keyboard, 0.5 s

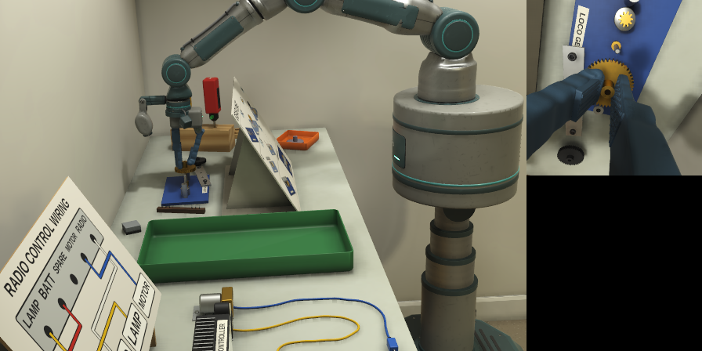R -243 583 1759, -2 100 -1, -100 -2 -6, 13. Base. Camera 657, -2 34 94, 100 5 0

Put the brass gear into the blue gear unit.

> f10 x13
